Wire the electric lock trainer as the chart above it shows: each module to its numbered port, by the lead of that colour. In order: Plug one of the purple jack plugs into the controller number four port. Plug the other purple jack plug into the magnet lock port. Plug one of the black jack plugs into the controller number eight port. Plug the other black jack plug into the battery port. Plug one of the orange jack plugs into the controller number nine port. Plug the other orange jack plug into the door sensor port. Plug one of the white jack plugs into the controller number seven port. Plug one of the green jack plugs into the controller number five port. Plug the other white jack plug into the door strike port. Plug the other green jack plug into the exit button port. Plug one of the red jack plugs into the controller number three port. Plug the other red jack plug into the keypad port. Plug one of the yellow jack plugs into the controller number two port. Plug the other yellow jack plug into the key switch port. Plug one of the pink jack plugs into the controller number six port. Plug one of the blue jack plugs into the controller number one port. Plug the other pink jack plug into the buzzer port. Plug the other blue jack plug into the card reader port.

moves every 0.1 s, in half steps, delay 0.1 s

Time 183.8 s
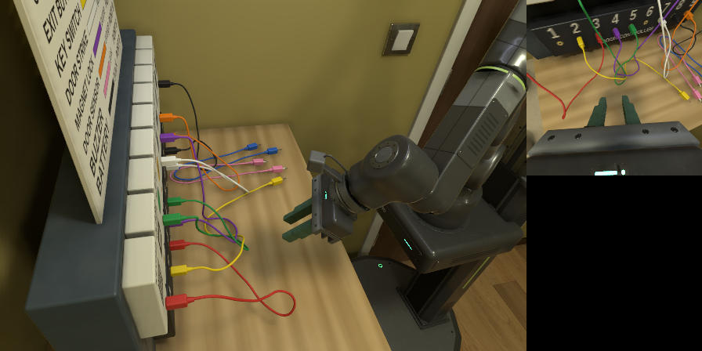C542 R519631359441580513507489599028e608528397

hold
R506496505500506500500
R513492508500512500500
R524486517497526500500
R537480527497540500500
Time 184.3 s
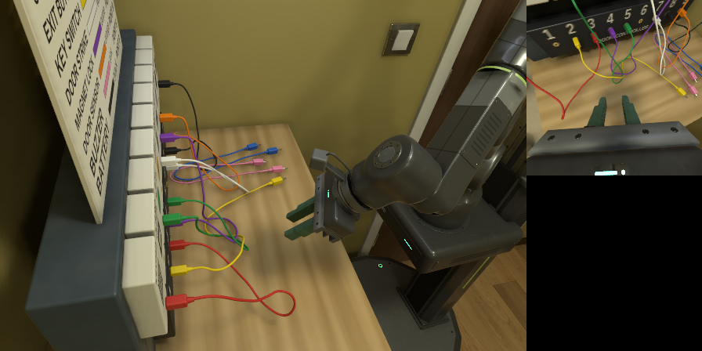C542 R521630360442580516513489599028e609528397

R550474538498556501500
R558470547498570501500
R561470550498576501500
R562470552498578501500
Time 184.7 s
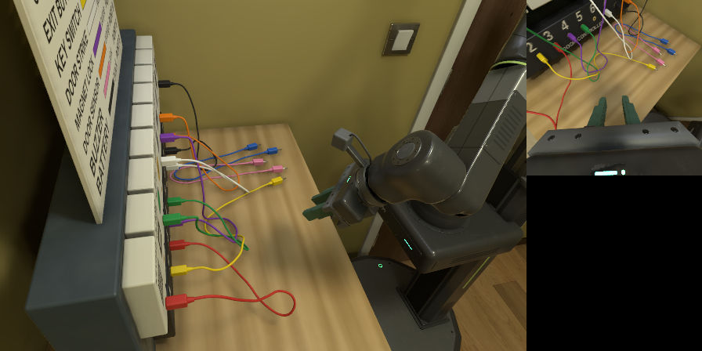C542 R533624369456580541560492580028e613527399

R557472552498578501500
R553474553498578501500
R546480553500580503500
R540484555501580502500
